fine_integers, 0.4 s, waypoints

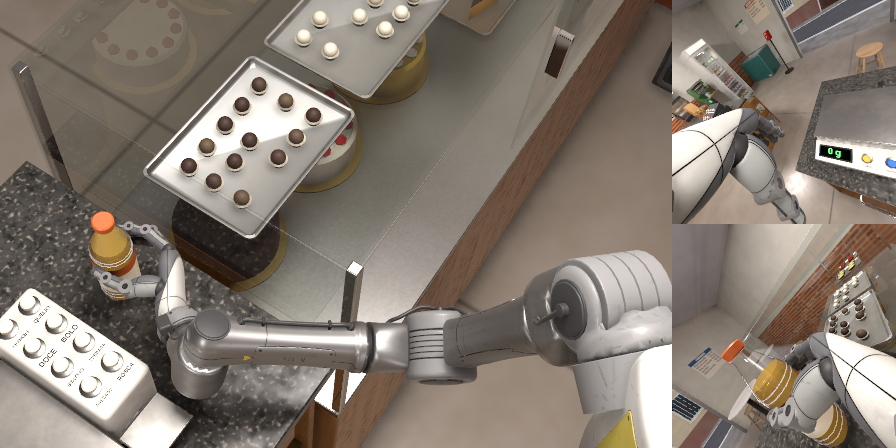R 638 -608 137, 82 -57 -8, -57 -82 0, 56, tips 13 14 134, 25 86 135, 6 87 135, -11 88 131. L 642 -54 395, 0 0 -100, -100 0 0, 104, tips 9 10 133, 25 -112 135, 6 -113 135, -11 -113 131. Camera 496 131 1422, -13 -49 -86, -98 20 4
63829,-60772,13705,19549,-6179,18080,5561,1264,1433,13398,2467,8560,13530,604,8667,13527,-1140,8786,13096,64236,-5409,39484,22195,-22220,-45,10370,877,989,13310,2492,-11248,13484,648,-11253,13532,-1139,-11321,13130

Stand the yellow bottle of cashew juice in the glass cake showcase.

63705,-60678,13793,19516,-6157,18094,4061,1676,6090,11867,2282,5758,12857,576,7085,13200,-1120,8191,13046,64252,-5435,39461,22198,-22218,-20,10370,877,988,13310,2492,-11248,13484,648,-11253,13532,-1139,-11322,13130
